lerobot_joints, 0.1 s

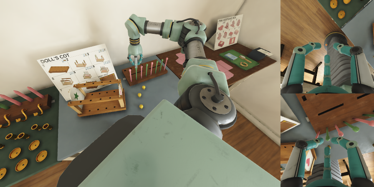R joints 95 64 -95 92 -123 109 -28, 489 -433 184, 0 0 -100, -94 -34 0, 25, tips 0 -20 146, 18 11 146, -18 10 147. L joints 109 74 -80 124 -124 142 -37, 339 368 321, 0 0 -100, 81 -58 0, 38, tips 0 27 146, 24 -14 147, -23 -14 147. Torso joints 365. Base. Head -46 54. Camera 76 -52 609, 40 -42 -81, -72 -70 0
{"right_j1.pos": 95.4, "right_j2.pos": 64.3, "right_j3.pos": -95.3, "right_j4.pos": 91.6, "right_j5.pos": -122.7, "right_j6.pos": 108.8, "right_j7.pos": -27.7, "right_grip.pos": 18, "right_thumb_x.pos": 0.0, "right_thumb_y.pos": -20.3, "right_thumb_z.pos": 146.0, "right_index_x.pos": 18.0, "right_index_y.pos": 10.5, "right_index_z.pos": 146.2, "right_middle_x.pos": -17.7, "right_middle_y.pos": 10.4, "right_middle_z.pos": 146.6, "left_j1.pos": 108.6, "left_j2.pos": 74.1, "left_j3.pos": -79.9, "left_j4.pos": 123.9, "left_j5.pos": -124.5, "left_j6.pos": 141.6, "left_j7.pos": -36.8, "left_grip.pos": 27, "left_thumb_x.pos": 0.0, "left_thumb_y.pos": 27.4, "left_thumb_z.pos": 146.3, "left_index_x.pos": 23.7, "left_index_y.pos": -13.9, "left_index_z.pos": 146.5, "left_middle_x.pos": -22.9, "left_middle_y.pos": -13.5, "left_middle_z.pos": 146.5, "t1.pos": 364.6, "forward.pos": 0.0, "left.pos": 0.0, "turn_left.pos": 0.0, "pan.pos": -45.8, "tilt.pos": 54.3}

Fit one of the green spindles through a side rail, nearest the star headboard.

{"right_j1.pos": 94.7, "right_j2.pos": 64.4, "right_j3.pos": -95.2, "right_j4.pos": 91.9, "right_j5.pos": -122.7, "right_j6.pos": 108.0, "right_j7.pos": -27.1, "right_grip.pos": 18, "right_thumb_x.pos": 0.0, "right_thumb_y.pos": -20.5, "right_thumb_z.pos": 146.1, "right_index_x.pos": 18.0, "right_index_y.pos": 10.4, "right_index_z.pos": 146.5, "right_middle_x.pos": -17.7, "right_middle_y.pos": 10.2, "right_middle_z.pos": 146.4, "left_j1.pos": 108.6, "left_j2.pos": 74.1, "left_j3.pos": -79.9, "left_j4.pos": 123.9, "left_j5.pos": -124.5, "left_j6.pos": 141.5, "left_j7.pos": -36.8, "left_grip.pos": 27, "left_thumb_x.pos": 0.0, "left_thumb_y.pos": 27.8, "left_thumb_z.pos": 146.5, "left_index_x.pos": 24.0, "left_index_y.pos": -13.9, "left_index_z.pos": 146.6, "left_middle_x.pos": -23.2, "left_middle_y.pos": -13.8, "left_middle_z.pos": 146.7, "t1.pos": 364.6, "forward.pos": 0.0, "left.pos": 0.0, "turn_left.pos": 0.0, "pan.pos": -45.7, "tilt.pos": 54.3}
